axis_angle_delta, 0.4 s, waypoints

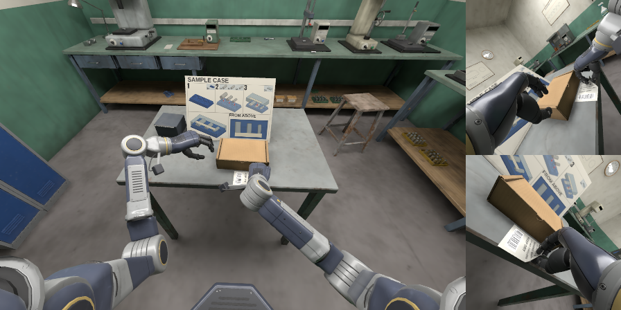R 521 -76 18, 27 -16 -95, 96 -6 29, 4, tips 15 36 124, 24 55 126, 7 56 125, -10 41 66, -21 39 59. L 561 120 127, 28 -50 -82, -41 71 -57, 30, tips 15 -24 124, 24 -69 125, 7 -69 125, -10 -41 66, -21 -39 59. Base. Camera 113 3 594, 69 2 -73, 3 -100 0

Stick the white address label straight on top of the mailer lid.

right position: -0.2 -0.1 0.0; rotation: -0.07 1.00 -0.02 0.4; gripper: 0.0; thumb: 0.0 0.6 0.0; index: 0.0 -0.5 0.0; middle: 0.0 -0.5 0.0; ring: 0.0 0.0 0.0; little: 0.0 0.0 0.0
left position: 0.0 0.0 0.0; gripper: 3.0; thumb: 0.0 0.0 0.0; index: -0.1 0.0 0.0; middle: 0.0 0.0 0.0; ring: 0.0 0.0 0.0; little: 0.0 0.0 0.0
base: 0.0 0.0 0.0
